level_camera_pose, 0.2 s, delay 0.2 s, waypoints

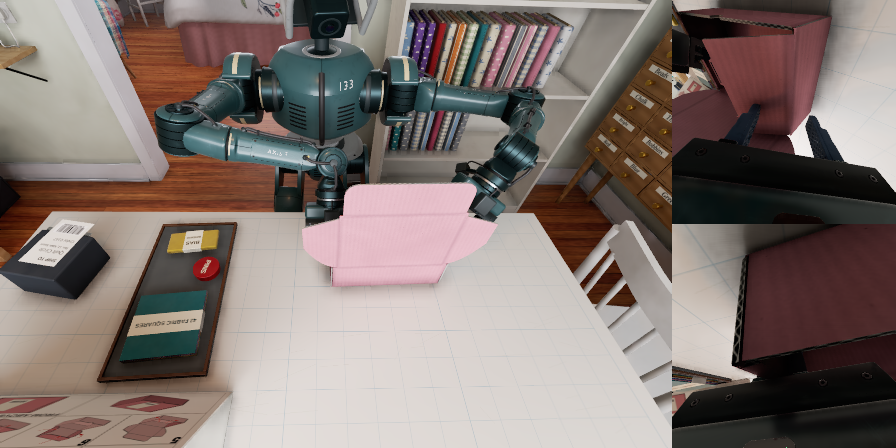R 7 557 410, 2 83 -55, 100 0 4, 10. L 242 488 425, -55 75 -37, 83 53 -18, 64. Base. Camera 584, 2 74 68, 100 -3 0
R502639353502583445600500504010 L560622356445575463583553482064 B500500500

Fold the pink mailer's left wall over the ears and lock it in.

R502641353502582443600500503009 L557625356445574461583552480065 B501500500
